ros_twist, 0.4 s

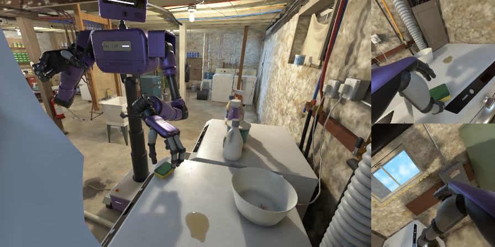R 609 14 1507, 44 82 -36, 88 -48 -3, 168, tips 26 -19 216, 37 182 218, 7 183 219, -22 184 213, -49 181 180. L 668 636 1083, 27 16 -95, -19 -96 -22, 107, tips 27 -16 218, 41 -148 220, 11 -151 219, -17 -70 116, -37 -68 104. Camera 1301 957 1585, -88 -29 -38, -32 95 1

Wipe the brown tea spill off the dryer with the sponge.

right_twist: {linear: {x: -0.001, y: -0.001, z: 0.000}, angular: {x: 0.00, y: 0.00, z: 0.00}}
right_gripper: {position: 0.168}
right_thumb: {thumb_x: 0.000, thumb_y: 0.000, thumb_z: 0.000}
right_index: {index_x: 0.000, index_y: 0.000, index_z: 0.000}
right_middle: {middle_x: 0.000, middle_y: 0.000, middle_z: 0.000}
right_ring: {ring_x: 0.000, ring_y: 0.000, ring_z: 0.000}
right_little: {little_x: 0.000, little_y: 0.000, little_z: 0.000}
left_twist: {linear: {x: 0.009, y: 0.005, z: -0.058}, angular: {x: 0.00, y: 0.00, z: 0.00}}
left_gripper: {position: 0.091}
left_thumb: {thumb_x: 0.000, thumb_y: -0.009, thumb_z: 0.000}
left_index: {index_x: 0.000, index_y: 0.015, index_z: 0.000}
left_middle: {middle_x: 0.000, middle_y: 0.021, middle_z: 0.000}
left_ring: {ring_x: 0.000, ring_y: 0.000, ring_z: 0.000}
left_little: {little_x: 0.000, little_y: 0.000, little_z: 0.000}
